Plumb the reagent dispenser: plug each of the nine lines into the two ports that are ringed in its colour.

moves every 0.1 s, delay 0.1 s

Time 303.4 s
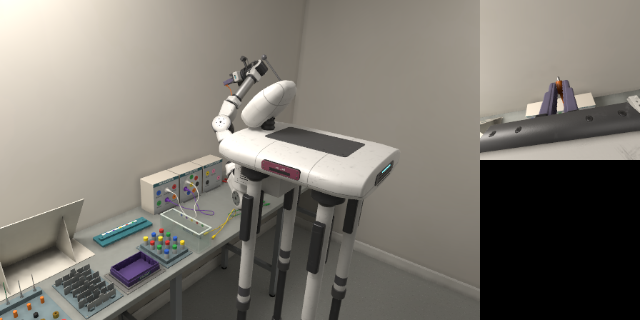C521 R484562720428543555561500580012e487601638

R505499503
R502500501
hold
hold
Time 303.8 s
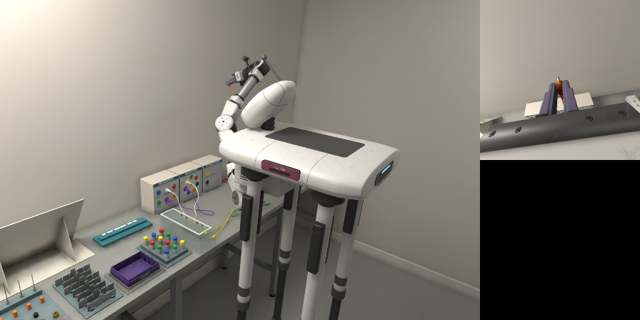C521 R486562721428543555561500580012e489601638

hold
hold
hold
hold
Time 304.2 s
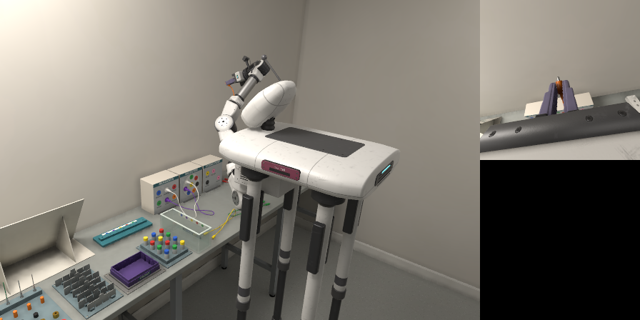C521 R485562721428543555561500580012e489601638

hold
hold
hold
hold
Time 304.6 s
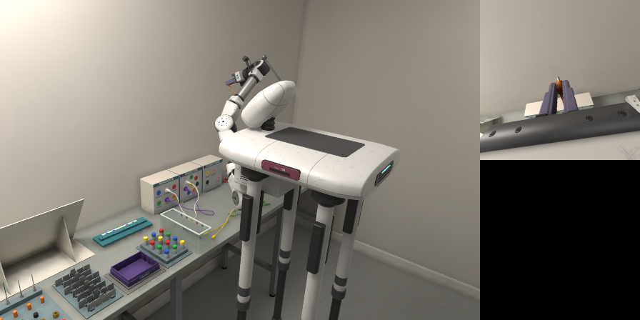C521 R485562721428543555561500580012e489601638

hold
hold
hold
hold
